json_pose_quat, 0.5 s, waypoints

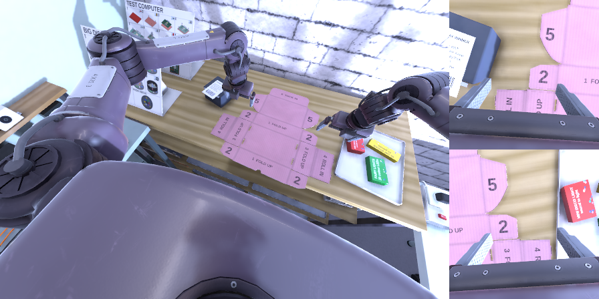R 597 -236 99, 31 -1 -95, -3 -100 0, 109. L 612 178 99, 31 -1 -95, -3 -100 0, 110. Base. Head 24 62. Camera 115 26 601, 42 19 -89, 41 -91 0
{"right": {"position": [0.597, -0.236, 0.099], "rotation": [0.002, 0.988, -0.015, 0.155], "gripper": 0.109}, "left": {"position": [0.612, 0.178, 0.099], "rotation": [0.002, 0.988, -0.017, 0.156], "gripper": 0.110}, "base": [0.000, 0.000, 0.000], "head": [0.423, 1.090]}

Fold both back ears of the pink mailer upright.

{"right": {"position": [0.604, -0.235, 0.064], "rotation": [0.000, 0.988, -0.015, 0.156], "gripper": 0.030}, "left": {"position": [0.619, 0.179, 0.064], "gripper": 0.029}}
